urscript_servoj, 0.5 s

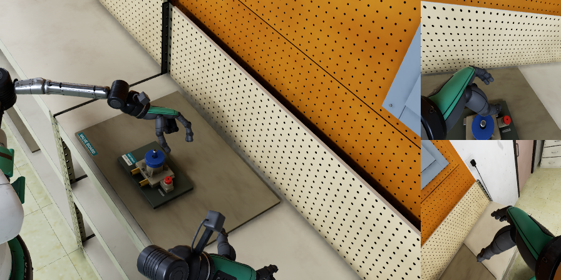R joints 104 47 -52 100 -110 92 -64, 550 -150 434, 44 70 -56, 70 -66 -28, 96, tips 15 -12 123, 21 106 124, 4 106 125, -13 107 122, -28 104 102. L joints 98 94 -91 112 86 -39 62, 519 371 157, 30 -59 -75, -88 -47 1, 60, tips 15 -9 124, 24 -84 126, 7 -84 125, -10 -40 65, -22 -39 59. Torso joints 287. Base. Camera 321 -584 1261, 20 64 -74, 98 -20 8
servoj([1.8066, 0.8173, -0.9115, 1.7410, -1.9128, 1.6033, -1.1095]) # right
rq_move(0) # right
set_thumb([0.015, -0.012, 0.123]) # right
set_index([0.021, 0.106, 0.124]) # right
set_middle([0.004, 0.106, 0.125]) # right
set_ring([-0.013, 0.107, 0.122]) # right
set_little([-0.028, 0.104, 0.102]) # right
servoj([1.7051, 1.6492, -1.5923, 1.9462, 1.5072, -0.6833, 1.0776]) # left
rq_move(96) # left
set_thumb([0.015, -0.009, 0.124]) # left
set_index([0.024, -0.084, 0.126]) # left
set_middle([0.007, -0.084, 0.125]) # left
set_ring([-0.010, -0.040, 0.065]) # left
set_little([-0.022, -0.039, 0.059]) # left
set_torso([0.287])
set_base([0.000, 0.000, 0.0000])

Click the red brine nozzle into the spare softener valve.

servoj([1.8366, 0.8176, -0.9317, 1.7289, -1.8989, 1.6001, -1.1098]) # right
servoj([1.6772, 1.6333, -1.6213, 1.9319, 0.7639, -0.6877, 2.1139]) # left
rq_move(95) # left
set_index([0.023, -0.084, 0.126]) # left
set_little([-0.022, -0.039, 0.060]) # left
set_torso([0.282])
set_base([0.000, 0.000, -0.0002])
